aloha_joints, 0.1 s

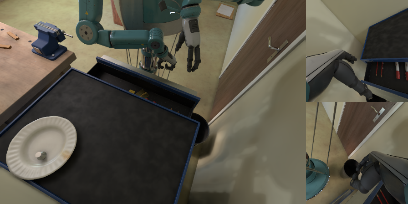R joints 22 24 -62 111 37 -71 -8, 264 -15 105, -11 -13 -99, 27 95 -16, 4, tips 18 33 106, 18 61 108, 6 44 74. L joints 80 10 -89 110 42 -98 96, 409 -29 314, 0 0 -100, -100 0 0, 96, tips 15 12 123, 21 -106 124, 4 -106 125. Torso joints 499. Camera 762 -324 686, -46 25 -85, 35 93 8
[1.390, 0.175, -1.558, 1.925, 0.731, -1.714, 1.681, 1.00, 0.015, 0.012, 0.123, 0.021, -0.106, 0.124, 0.004, -0.106, 0.125, 0.384, 0.423, -1.089, 1.933, 0.646, -1.235, -0.136, 0.04, 0.018, 0.033, 0.106, 0.018, 0.061, 0.108, 0.006, 0.044, 0.074, 0.499]

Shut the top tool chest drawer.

[1.390, 0.176, -1.558, 1.927, 0.731, -1.714, 1.682, 1.00, 0.015, 0.012, 0.123, 0.021, -0.106, 0.124, 0.004, -0.106, 0.125, 0.397, 0.400, -1.134, 1.791, 0.695, -1.148, -0.280, 0.04, 0.018, 0.033, 0.106, 0.018, 0.061, 0.108, 0.006, 0.044, 0.074, 0.499]
